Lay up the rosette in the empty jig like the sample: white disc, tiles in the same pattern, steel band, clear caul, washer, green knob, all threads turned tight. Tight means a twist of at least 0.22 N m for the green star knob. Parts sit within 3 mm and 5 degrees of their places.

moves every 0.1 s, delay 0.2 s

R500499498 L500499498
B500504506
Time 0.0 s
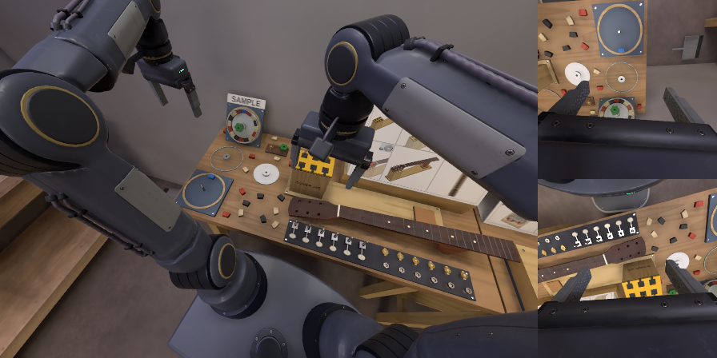C555 R530586310500600500410500544110e573533245 L441585366500600500410500544110e441536289

B499513521
B498523537
B498528545
R498500500 L498500500 B498526542
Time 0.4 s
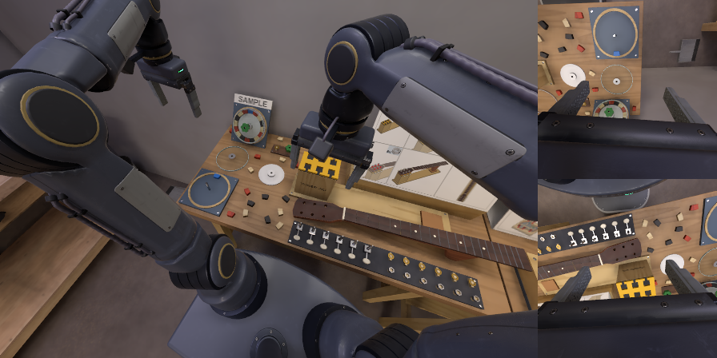C555 R529586310499600500410499544110e572533245 L440585366500600500410500544110e440536289

B499517528
hold
hold
hold
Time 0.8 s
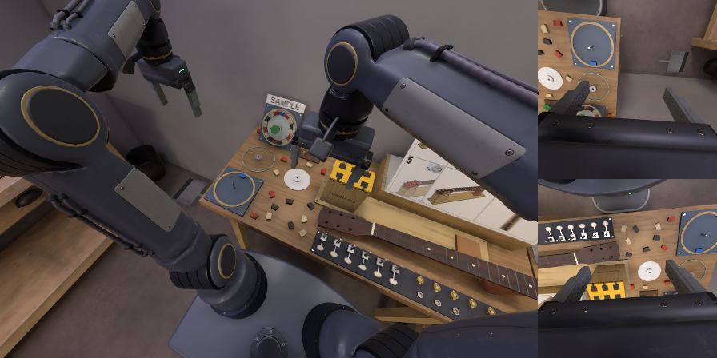C555 R530586310500600500410500544110e575533244 L441586366500600499410501544110e443536288

L498500499
hold
hold
hold
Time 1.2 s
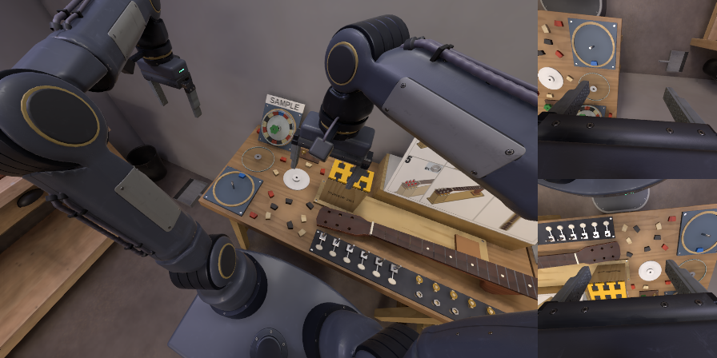C555 R530586310500600500410500544110e573533245 L441585366500600500410500544110e441536289

R513499492 L512507497500500500460
R526499485 L525516497500500500460
R540500477 L539524496501500500460
R548500473 L546529496501500500460
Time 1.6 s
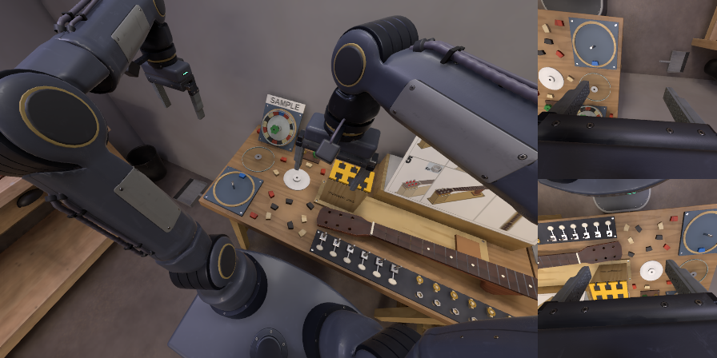C555 R534586308500600500410500544110e574533243 L444588366500600499410500544110e442536288

R551499472 L548532496500500500461
R553499472 L549534496
R553500471 L550534496
R553500470 L550533496
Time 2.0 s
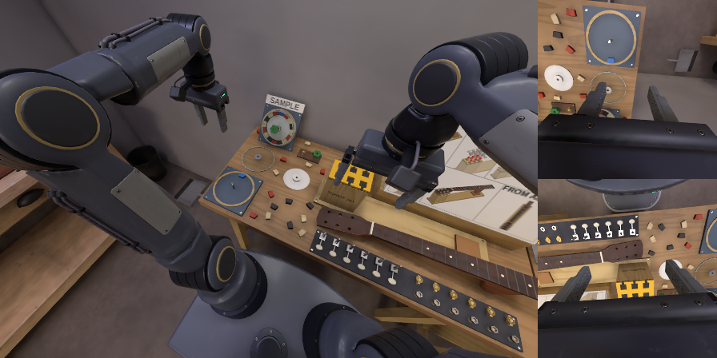C555 R554586298500600500410499544110e581534227 L464602365500600499410500544054e442536290

R553499471 L550533496
R551499472 L548532496
R550499472 L549534496
R547499474 L548533496
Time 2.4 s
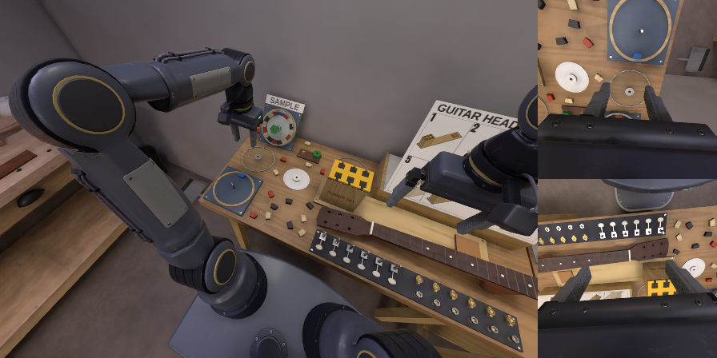C555 R578586286499600500410499544110e583537210 L486617364499600499410500544050e445537299

R537500480 L547533497
R525500486 L547533497
R512499493 L544533497501500499500
L542534497
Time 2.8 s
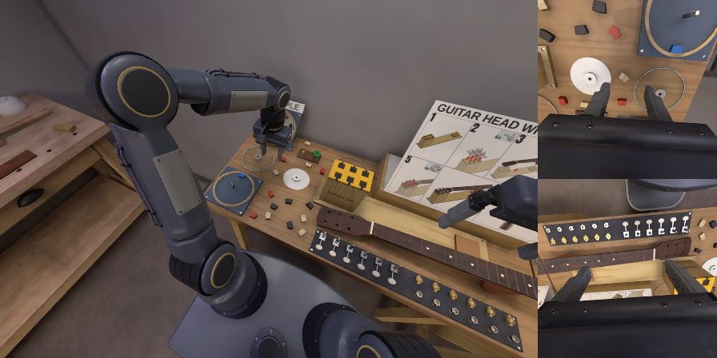C555 R596586276499600500410499544110e581539200 L507632363499600499410500544050e454541312

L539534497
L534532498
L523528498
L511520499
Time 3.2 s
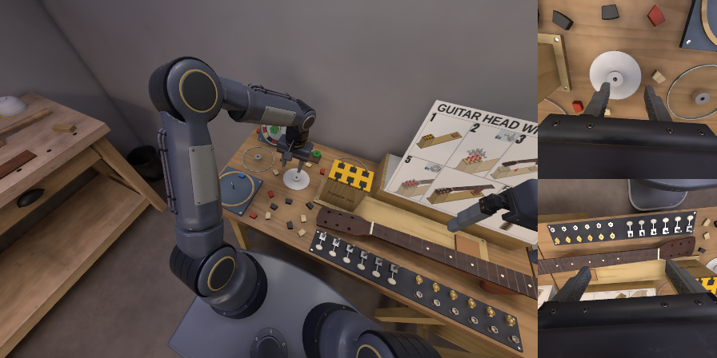C555 R598586275500600500410500544110e581539199 L525647362500600500410500544050e468547323

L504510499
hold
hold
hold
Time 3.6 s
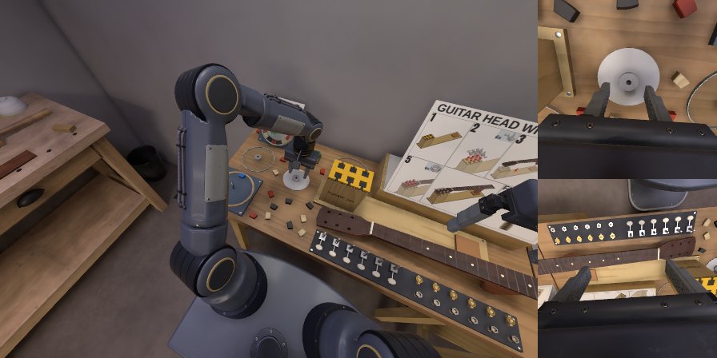C555 R598586275500600500410500544110e581539199 L530655361500600500410500544050e475551328

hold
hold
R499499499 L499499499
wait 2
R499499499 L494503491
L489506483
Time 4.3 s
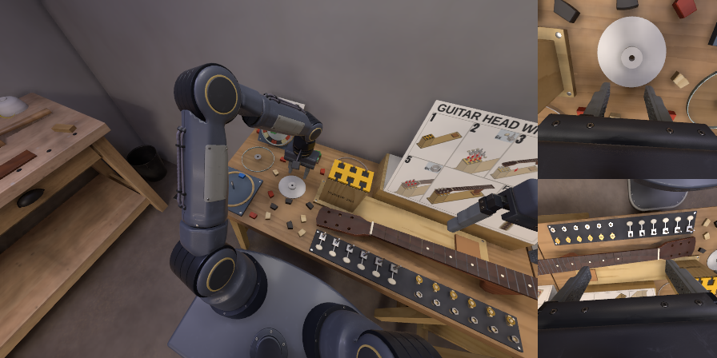C555 R598586275500600500410500544110e581539199 L530655361500600500410500544050e475551328

L487508480
L488510481
L492513488
L497513495500500500460
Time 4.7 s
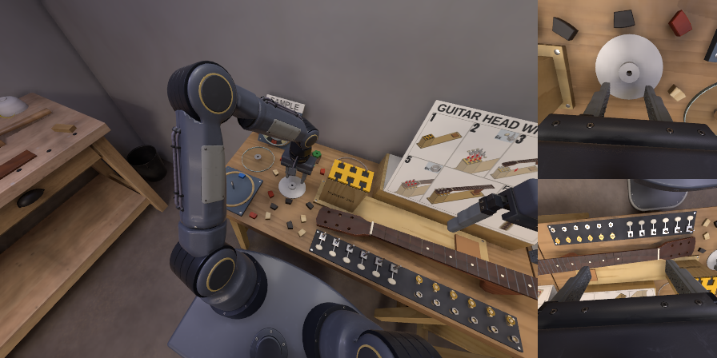C555 R598586275500600500410500544110e581539199 L527657356500600500410500544050e473549326

L499508498500500500460
L499502498500500500460
L499499499
L499499500500500500465
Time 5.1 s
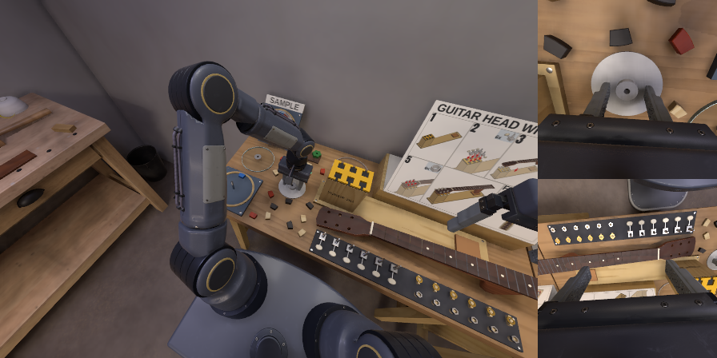C555 R598586275500600500410500544110e581539199 L525662352500600500410500544049e474550326

hold
L500498499
L500491499
L498483499
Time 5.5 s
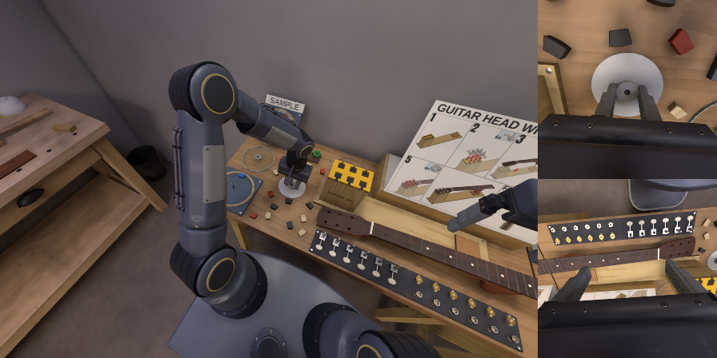C555 R598586275500600500410500544110e581539199 L525662352500600500410500544031e474550326

L491472499
L482465498
L466469497
L452477496
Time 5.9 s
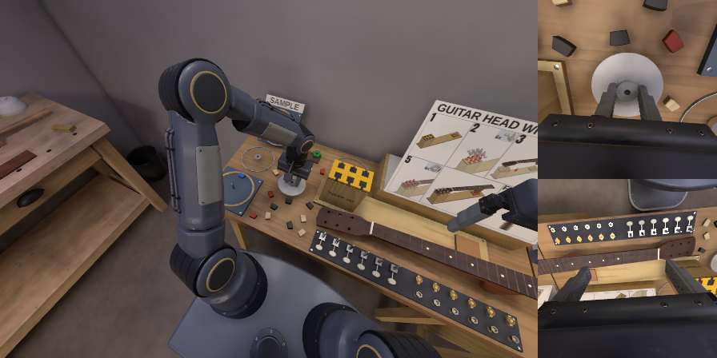C555 R598586275500600500410500544110e581539199 L524657352500600500410500544031e470546322

L445487496
L443493496
L444496496
L444497496
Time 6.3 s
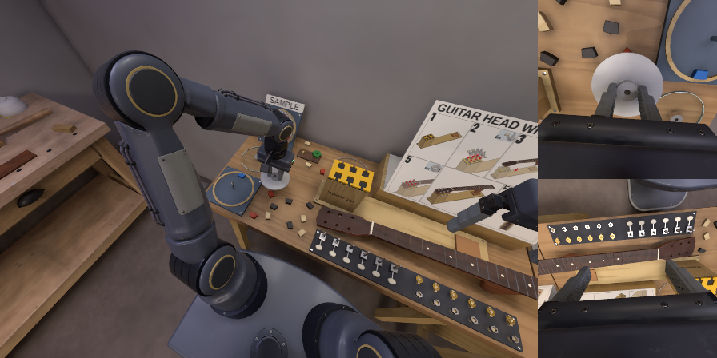C555 R598586275500600500410500544110e581539199 L504645351501600500410500544031e455540311

L447499496
L451501496
L460503497
L473505498
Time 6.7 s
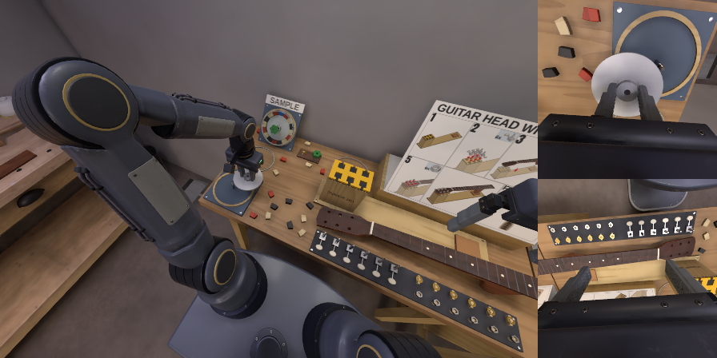C555 R598586275500600500410500544110e581539199 L483644350501600500410501544031e445537298

L487503499
L496501499
hold
hold
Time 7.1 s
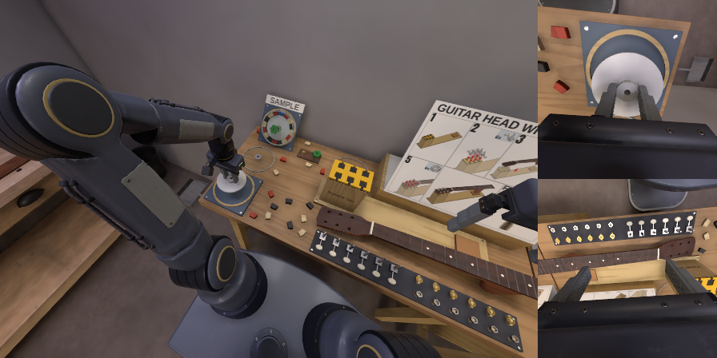C555 R598586275500600500410500544110e581539199 L468646349500600500410500544031e443537294

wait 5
L501502499
L501504499
L501504499
L500505499
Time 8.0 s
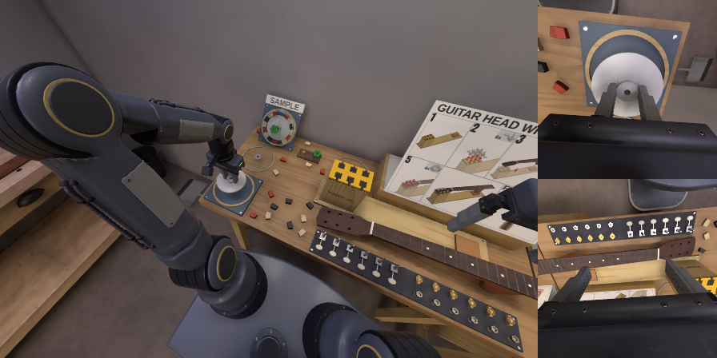C555 R598586275500600500410500544110e581539199 L468646349500600500410500544031e443537295

L499509499
L500514500
L500518500
L500519499
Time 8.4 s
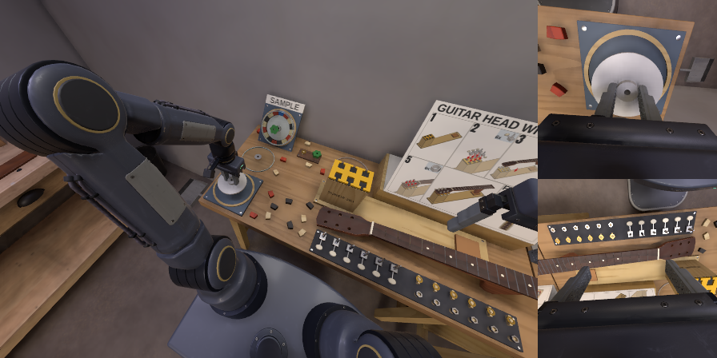C555 R598586275500600500410500544110e581539199 L468648349500600500410500544031e443537297

L500518499
L500514500500500500519
L500507500
L500502499
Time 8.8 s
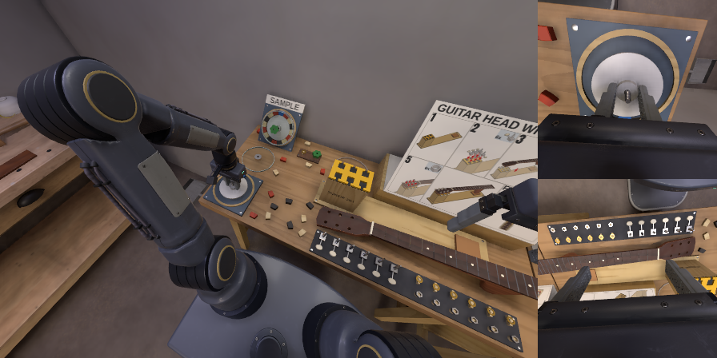C555 R598586275500600500410500544110e581539199 L468658349500600500410500544031e445539304

hold
hold
hold
L499497500
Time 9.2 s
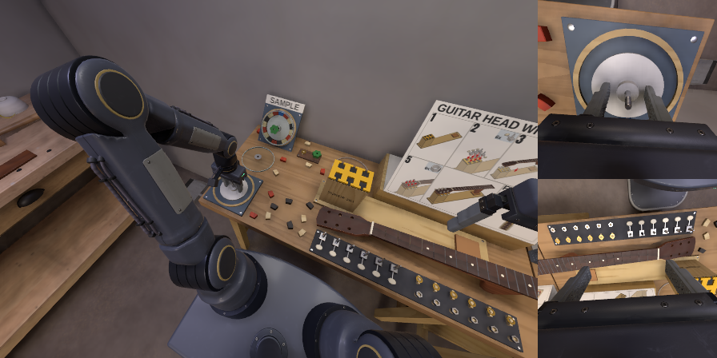C555 R598586275500600500410500544110e581539199 L468660349500600500410500544050e445540306

L499488500
L500478499500500500480
L501467497500502500500
L503463495500507500500
L510477486500522500500
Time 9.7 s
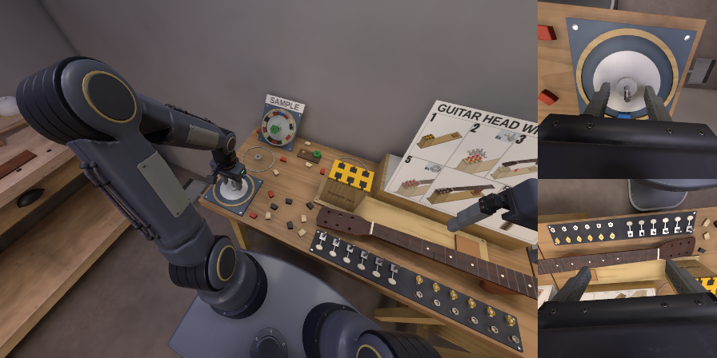C555 R598586275500600500410500544110e581539199 L468655349500600500410500544050e444538301

L517497476500538500500
L519507471500546500500
L520508470500548500500
L520508470500548500500
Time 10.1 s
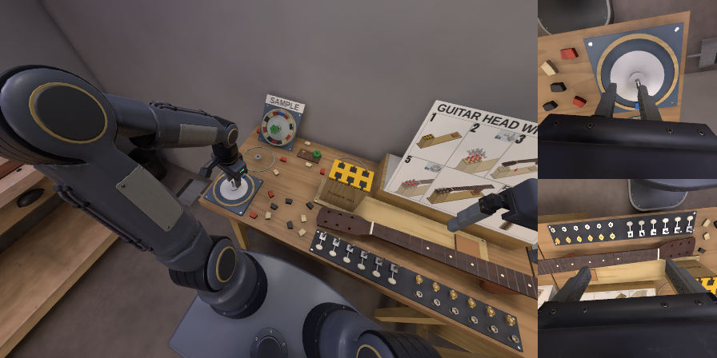C555 R598586275500600500410500544110e581539199 L472646343500600500429500570030e442536292

L520509471500547500500
L520509472500546500500
L519509473500544500500
L513513480500531500500
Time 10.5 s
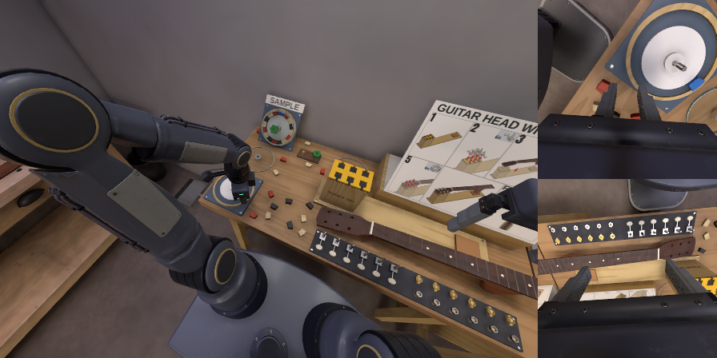C555 R598586275500600500410500544110e581539199 L481649330500600500494500600030e442536291

L508517488499519499500
L503511495499508499500
L500504498
hold
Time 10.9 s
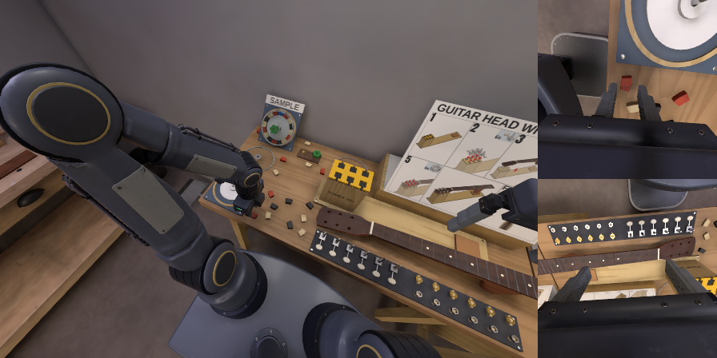C555 R598586275500600500410500544110e581539200 L488655322500600500543500590030e445536296

hold
L499506500
L499512501500500500500
L499513501500501500500
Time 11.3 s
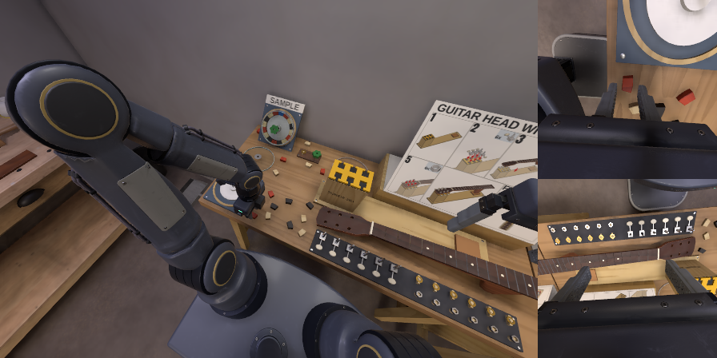C555 R598586275500600500410500544110e581539199 L488656321500600500544500590030e445537297

L499510500e503505514
L499506499e500503509
hold
hold
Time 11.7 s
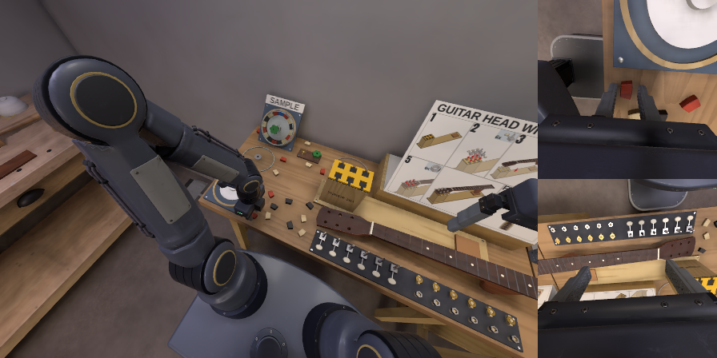C555 R598586275500600500410500544110e581539199 L488662322500600500545500589030e447538303

L500499500501500500470
hold
hold
hold
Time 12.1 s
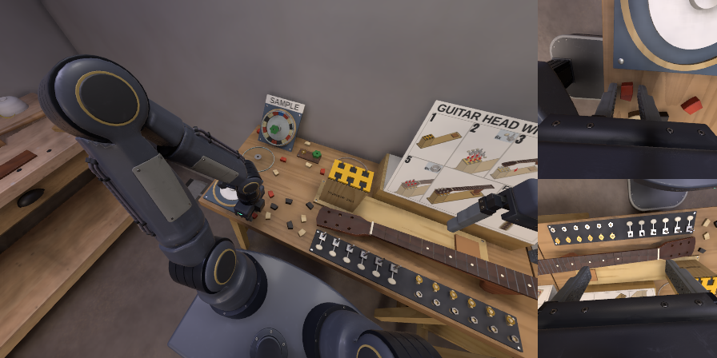C555 R598586275500600500410500544110e581539199 L487662322500600500545500589030e447539304

hold
hold
L500498499
L500492499
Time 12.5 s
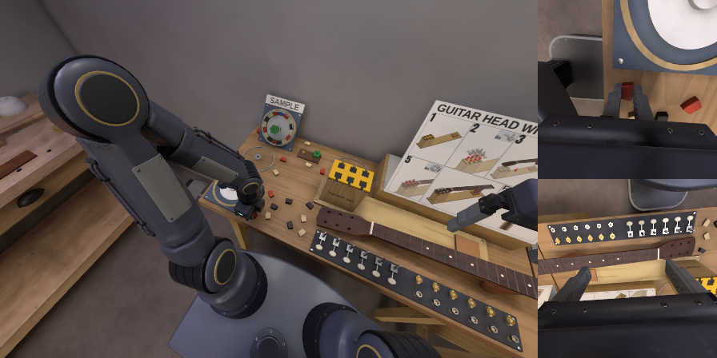C555 R598586275500600500410500544110e581539199 L487662322500600500545499589017e447539304

L499484500
L496474506500498500500
L493467513500496500500
L487471526499493500500
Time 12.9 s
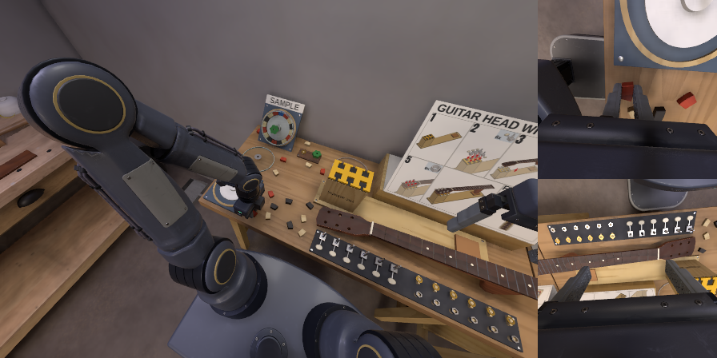C555 R598586275500600500410500544110e581539199 L487657322500600501545499590017e446537300

L482479540499489500500
L479490547500487500500
L478497548501487501500
L477501548501487501500
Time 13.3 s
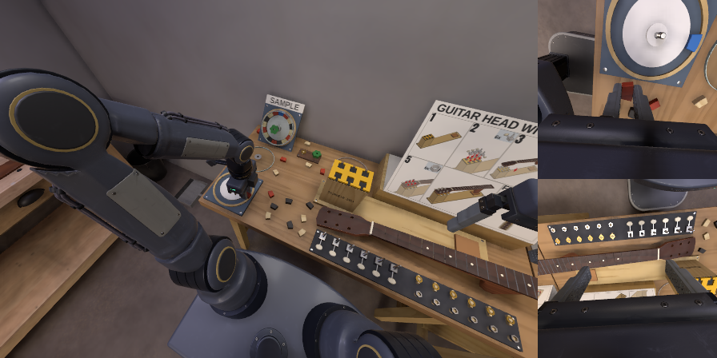C555 R598586275500600500410500544110e581539200 L481646336501600500532500595017e442536291

L478504547500487500500
L481510542500489500500
L484516534501491501500
L490517520501494501500
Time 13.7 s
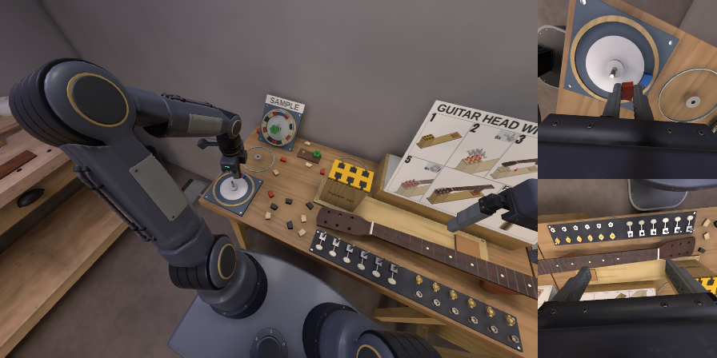C555 R598586275500600500410500544110e581539199 L473647354501600499516500599017e443539301

L496514508501497500500
L499508502
hold
hold
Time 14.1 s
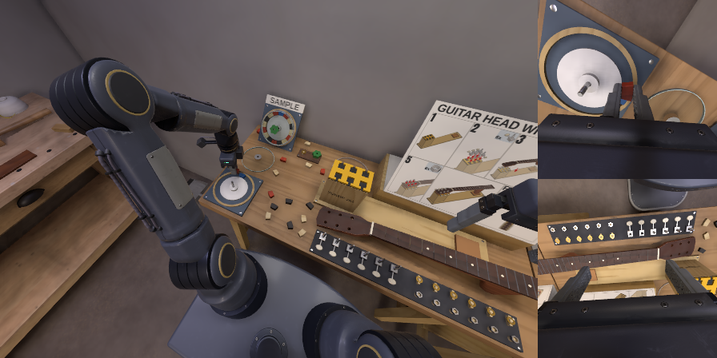C555 R598586275500600500410500544110e581539199 L468654365500600500506500600017e444543311

hold
L500502498
L500505498
L499508498
L499509499
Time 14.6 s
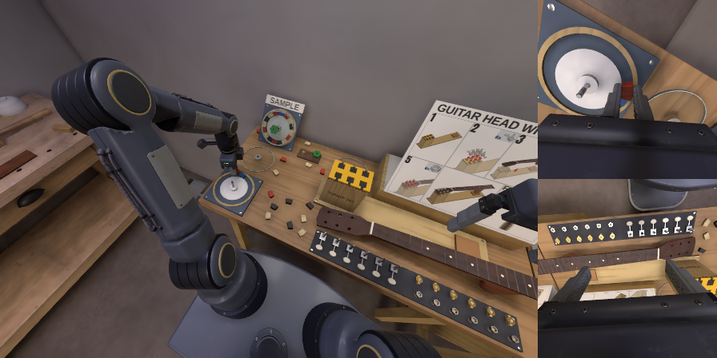C555 R598586275500600500410500544110e581539199 L468655365500600500506500600017e444543312

L500508499
L501506499500500500513
hold
L501500499
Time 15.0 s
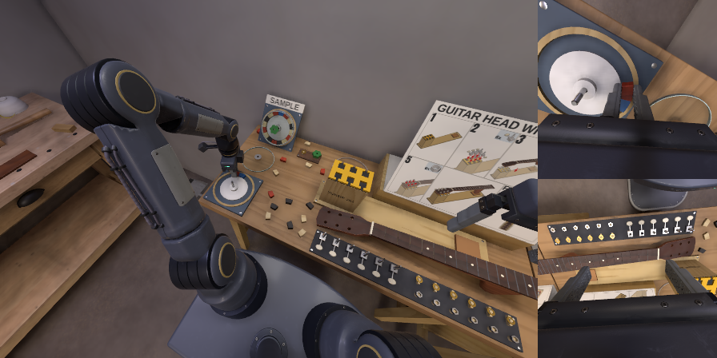C555 R598586275500600500410500544110e581539199 L468659364500600500506500600017e445544314

hold
hold
hold
L500498499
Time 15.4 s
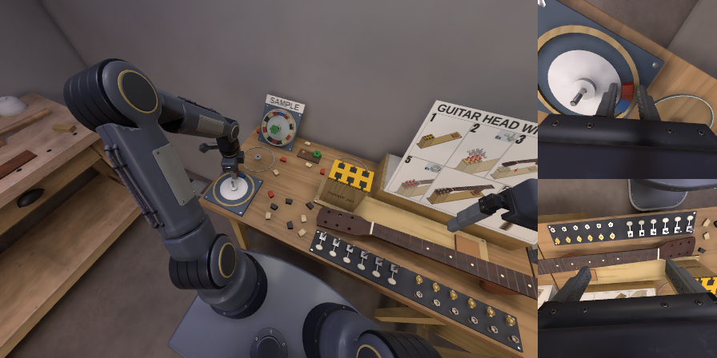C555 R598586275500600500410500544110e581539199 L469659364500600500506500600030e445545315

L499491499
L502484499500501500500
L517479500500510500500
L535478502499520500500
L549483503498527500500
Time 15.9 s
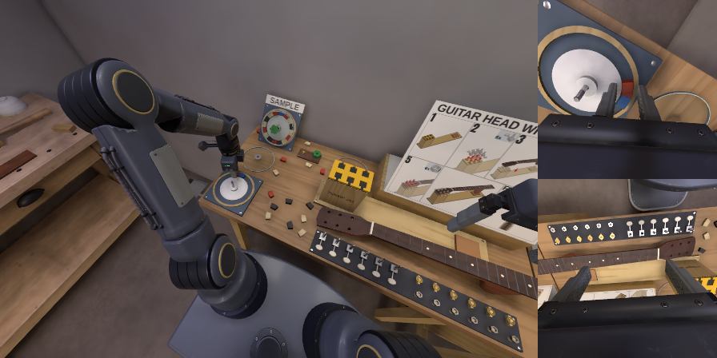C555 R598586275500600500410500544110e581539199 L469656364500600500507500600030e445544313

L557490503497531500500
L561495503497534500500
L561497502497534499500
L560498503497534498500
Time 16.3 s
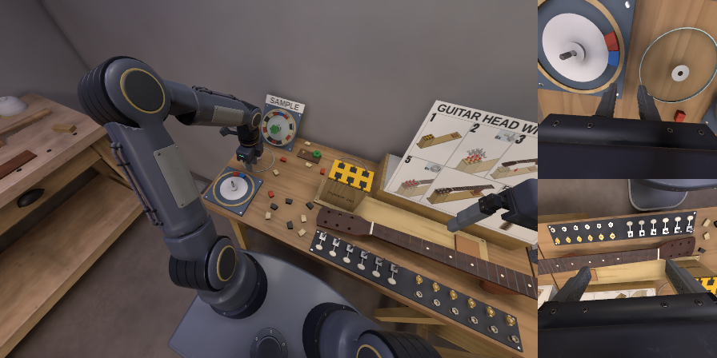C555 R598586275500600500410500544110e581539199 L489649366499600497544503590030e450545317

L561499503497535498500
L561500503497534498500
L560500503497533498500
L557502503497532497500
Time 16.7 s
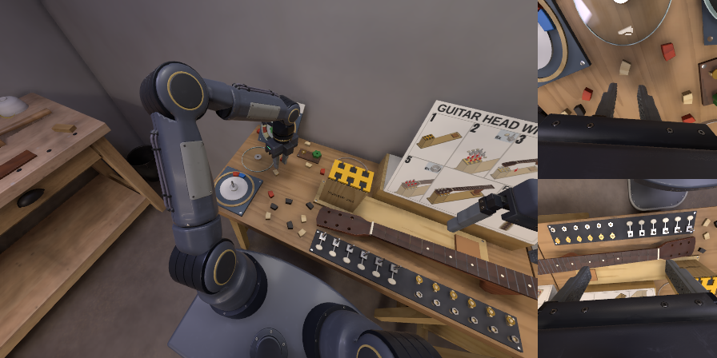C555 R598586275500600500410500544110e581539199 L516648368498600493584506554030e462553330

L557504502497532496500
L552508503498529496500
L547512502498526497500
L531515501499518498500
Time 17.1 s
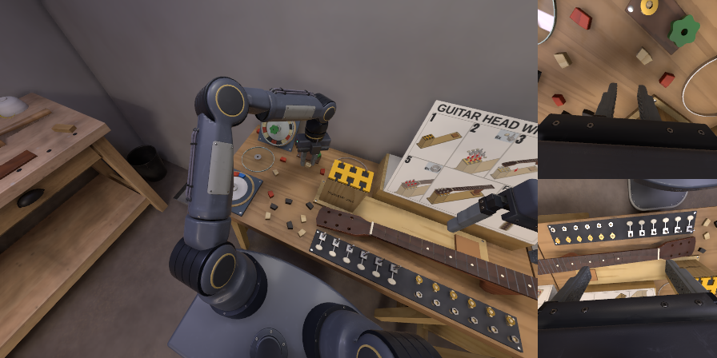C555 R598586275500600500410500544110e581539199 L542649369497599488600504507030e479565340

L516515501499510498500
L506509501500504499500
hold
hold
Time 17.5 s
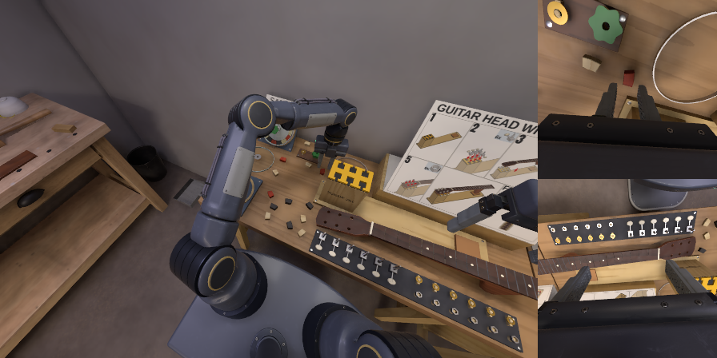C555 R598586275500600500410500544110e580539199 L557655370496599486597500477030e492576343

hold
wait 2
L498499500
hold
L498499499
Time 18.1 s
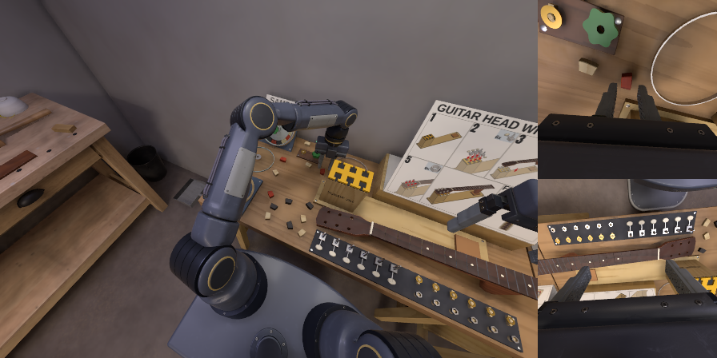C555 R598586275500600500410500544110e581539199 L558656370497599487597500477030e493576343

hold
hold
L499506499500501500500
L498513498500502499500
